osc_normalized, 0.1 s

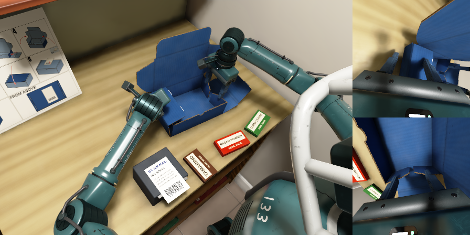R 551 -251 81, 1 1 -100, 100 6 1, 70. L 577 -15 82, 54 -40 -74, 0 -88 48, 66. Base. Camera 113 270 758, 45 -39 -80, -50 -85 13

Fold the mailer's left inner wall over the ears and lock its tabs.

[0.000, 0.000, 0.000, 0.000, 0.000, 0.000, -0.28, 0.000, -0.051, -0.017, 0.140, 0.002, 0.002, -0.24, 0.000, 0.000, 0.000]
